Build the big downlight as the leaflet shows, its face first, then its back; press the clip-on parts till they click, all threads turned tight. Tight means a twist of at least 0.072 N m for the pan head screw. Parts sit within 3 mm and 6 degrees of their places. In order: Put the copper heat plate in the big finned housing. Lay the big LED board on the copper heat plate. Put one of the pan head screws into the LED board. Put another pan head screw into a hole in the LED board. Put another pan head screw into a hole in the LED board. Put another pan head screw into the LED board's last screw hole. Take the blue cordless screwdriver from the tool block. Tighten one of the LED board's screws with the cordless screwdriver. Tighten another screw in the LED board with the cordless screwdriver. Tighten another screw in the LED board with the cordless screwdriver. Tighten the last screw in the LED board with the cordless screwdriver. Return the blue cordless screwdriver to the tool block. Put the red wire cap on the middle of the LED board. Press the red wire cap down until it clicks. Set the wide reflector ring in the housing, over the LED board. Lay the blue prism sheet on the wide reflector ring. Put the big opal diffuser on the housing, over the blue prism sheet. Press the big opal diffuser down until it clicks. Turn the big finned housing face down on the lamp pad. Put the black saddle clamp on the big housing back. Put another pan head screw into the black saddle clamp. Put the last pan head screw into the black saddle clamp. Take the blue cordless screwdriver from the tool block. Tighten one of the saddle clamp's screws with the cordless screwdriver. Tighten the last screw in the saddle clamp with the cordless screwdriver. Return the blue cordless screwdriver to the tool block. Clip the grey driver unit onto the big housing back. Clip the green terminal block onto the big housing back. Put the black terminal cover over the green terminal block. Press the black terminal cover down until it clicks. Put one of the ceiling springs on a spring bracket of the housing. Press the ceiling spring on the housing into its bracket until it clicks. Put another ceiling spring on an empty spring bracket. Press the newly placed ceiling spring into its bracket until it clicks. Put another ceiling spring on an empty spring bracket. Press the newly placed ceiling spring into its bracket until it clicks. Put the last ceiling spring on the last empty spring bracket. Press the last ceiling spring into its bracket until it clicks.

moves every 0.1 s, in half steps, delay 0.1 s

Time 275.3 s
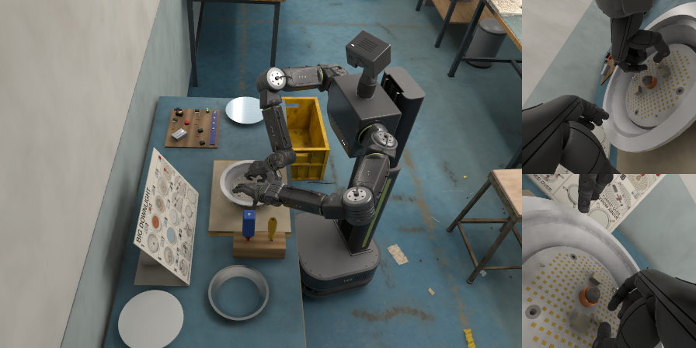C546 R508835557495599512402493521008t514525590i515555591m505536562r492534555l482533550e521746605 L499822520464593499552519417081t513510603i518411604m503410605r489410602l476412586e586758467

hold
hold
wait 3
R500502503
R500506503
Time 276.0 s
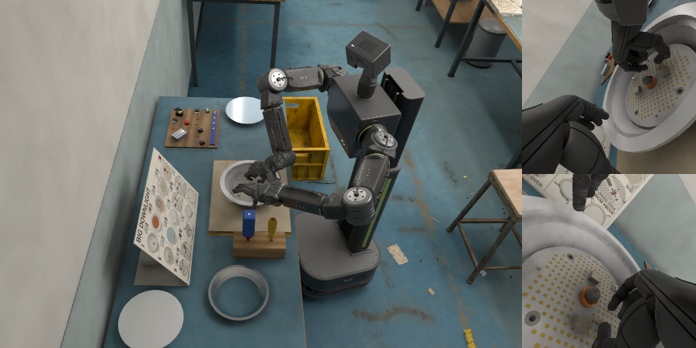C546 R508835557495599511403493523008t514525590i515555591m505536562r492534555l482533550e521746604 L499822520464593499552519417081t513510603i518411604m503410605r489410602l476412586e586758467

R500508503
R500508503
R501508504
R501508504
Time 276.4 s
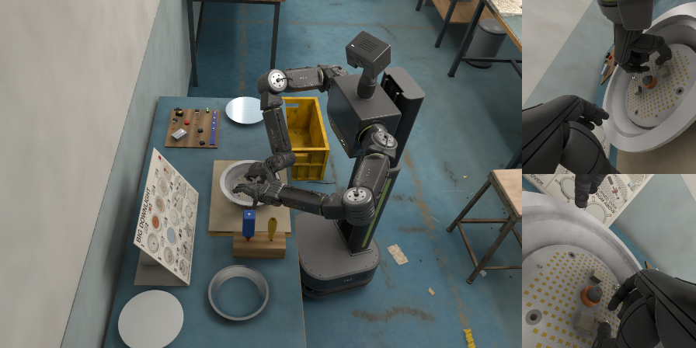C546 R508836557495599511403493523008t514525590i515555591m505536562r492534555l482533550e521747604 L499822520464593499552519417081t513510603i518411604m503410605r489410602l476412586e586758467

R501506501
R501504501
R501504501
hold
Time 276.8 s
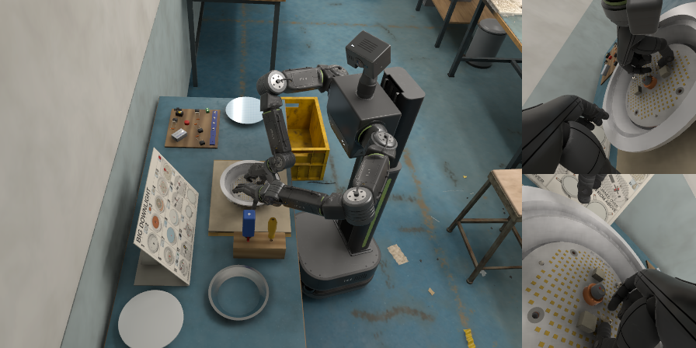C546 R508838557495599511403493523008t514525590i515555591m505536562r492534555l482533550e521748604 L499822520464593499552519417081t513510603i518411604m503410605r489410602l476412586e586758467

R501504501
hold
R503504503
hold
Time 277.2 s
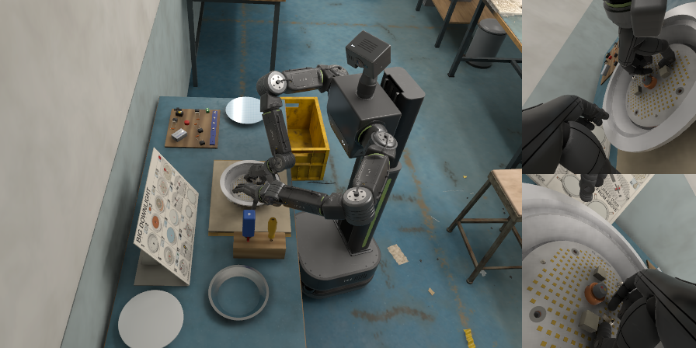C546 R508838557495599511403493523008t514525590i515555591m505536562r492534555l482533550e521748604 L499822520464593499552519417081t513510603i518411604m503410605r489410602l476412586e586758467

R501498501
R500498503
hold
Rt501499501
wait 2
Rt500499501
hold
Rt500500501i500499500
Rt500504500i500495500
hold
Ri500495500
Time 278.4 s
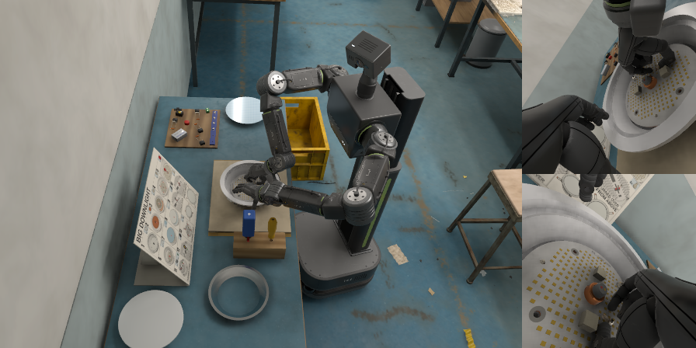C546 R508838557495599511403493523005t515526591i515552592m505536562r492534555l482533550e521748604 L499822520464593499552519417081t513510603i518411604m503410605r489410602l476412586e586758467

Rt500502500i501495500
Ri501495500
Rt500502500i501495500
Rt500503500i500495500
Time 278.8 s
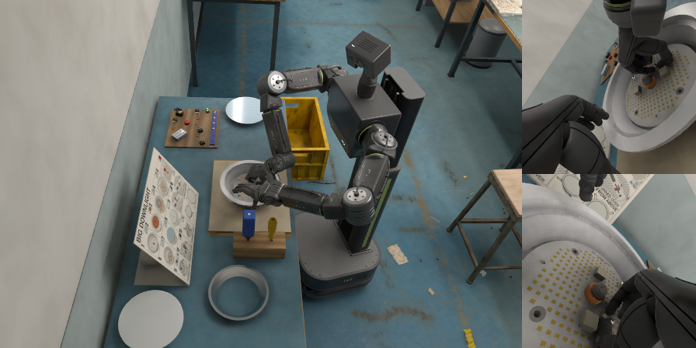C546 R508838557495599511403493523000t515529590i516546592m505536562r492534555l482533550e521748604 L499822520464593499552519417081t513510603i518411604m503410605r489410602l476412586e586758467

Rt500504500
Rt500504500
R503502503t500501499i500498499
Rt501503497i501496497m500500498r500500498l501500498
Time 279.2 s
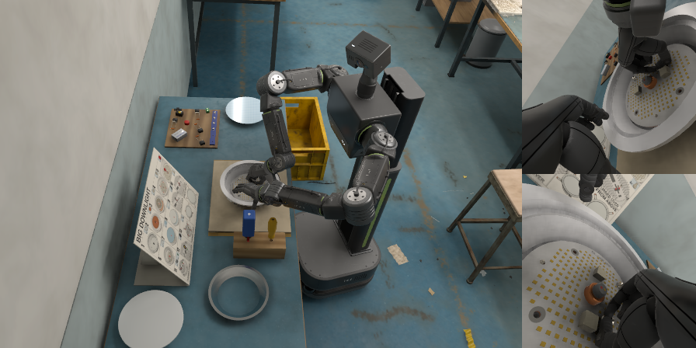C546 R508838557495599511403493523000t514532591i516544592m505536562r492534555l482533550e521748604 L499822520464593499552519417081t513510603i518411604m503410605r489410602l476412586e586758467

R501502504501500499500m500500497
R501500501t501504498i501495498r500500497
Rt500504499m500500497l500500498
Rm500500497r500500498
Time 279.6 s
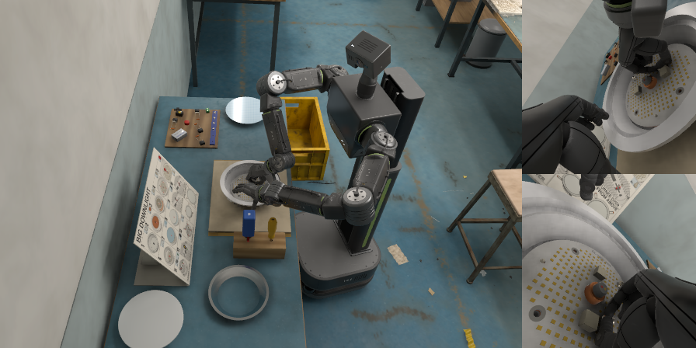C546 R508838557496599512403493523000t515531590i516543591m505536559r492534553l482533548e521749604 L499822520464593499552519417081t513510603i518411604m503410605r489410602l476412586e586758467

Rr500500498l500500498
Rm500500497r500500498l500501498
hold
R501498504m500501498r500501498
R501492504
